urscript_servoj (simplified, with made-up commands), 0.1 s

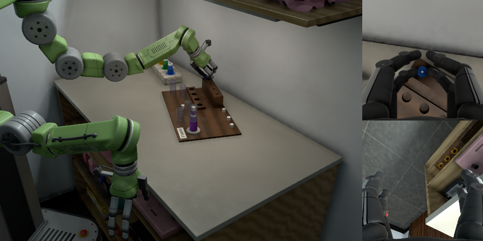R joints 4 9 71 28 127 138 33, 581 -235 841, 0 0 -100, 0 100 0, 126, tips 18 -74 147, 18 74 147, -18 74 147, -18 -74 147. L joints 35 27 38 48 138 94 -97, 604 634 889, 32 50 -80, 84 -54 0, 7, tips 18 13 145, 18 -10 144, -18 -16 146, -18 16 146. Torso joints 606. Base. Camera 920 -890 1556, -25 83 -51, 96 28 -1
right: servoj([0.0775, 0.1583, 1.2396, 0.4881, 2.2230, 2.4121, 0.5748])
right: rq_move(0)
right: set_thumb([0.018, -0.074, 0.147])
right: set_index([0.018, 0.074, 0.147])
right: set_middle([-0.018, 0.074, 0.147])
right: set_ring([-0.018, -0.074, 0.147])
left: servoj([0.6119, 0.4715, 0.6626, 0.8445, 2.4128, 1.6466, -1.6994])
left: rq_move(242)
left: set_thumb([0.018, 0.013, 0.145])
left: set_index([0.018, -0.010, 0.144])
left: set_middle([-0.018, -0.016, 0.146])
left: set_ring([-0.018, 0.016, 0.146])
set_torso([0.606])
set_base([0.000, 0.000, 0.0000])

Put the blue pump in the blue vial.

left: rq_move(255)
left: set_thumb([0.018, 0.006, 0.142])
left: set_index([0.018, 0.001, 0.140])
left: set_middle([-0.018, -0.001, 0.140])
left: set_ring([-0.018, 0.001, 0.140])
set_base([0.000, 0.000, 0.0002])
